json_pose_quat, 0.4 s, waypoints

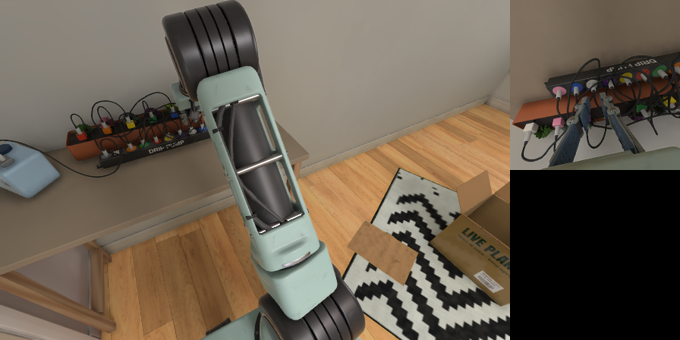R 744 2 886, 52 5 -85, -10 99 0, 24. Base. Camera -7 100 1348, 63 -30 -71, -43 -90 0
{"arm": {"position": [0.744, 0.002, 0.886], "rotation": [0.272, -0.049, 0.961, 0.012], "gripper": 0.024}, "base": [0.000, 0.000, 0.000]}

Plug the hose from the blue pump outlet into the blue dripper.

{"arm": {"position": [0.703, -0.002, 0.995], "rotation": [0.271, -0.050, 0.961, 0.012]}}
